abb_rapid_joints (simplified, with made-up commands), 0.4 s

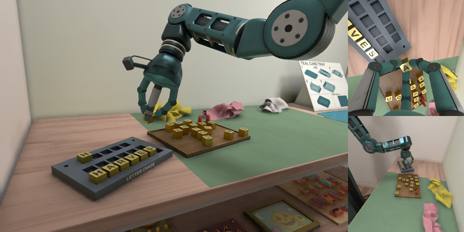R joints 3 19 86 34 -109 53, 530 44 101, 37 4 -93, 58 -79 20, 21, tips 0 -19 152, 14 8 152, -17 10 153. Torso joints 777. Camera 109 419 248, 64 -72 -26, -73 -68 6
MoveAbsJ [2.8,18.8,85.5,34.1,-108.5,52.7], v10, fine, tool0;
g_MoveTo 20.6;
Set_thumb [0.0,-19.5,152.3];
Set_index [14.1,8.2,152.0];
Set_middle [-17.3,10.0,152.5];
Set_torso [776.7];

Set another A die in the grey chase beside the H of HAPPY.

MoveAbsJ [0.2,20.0,83.0,40.2,-100.6,72.1], v80, fine, tool0;
g_MoveTo 5.9;
Set_thumb [-1.0,-10.5,148.3];
Set_index [6.6,5.6,148.6];
Set_middle [-5.4,0.0,145.6];
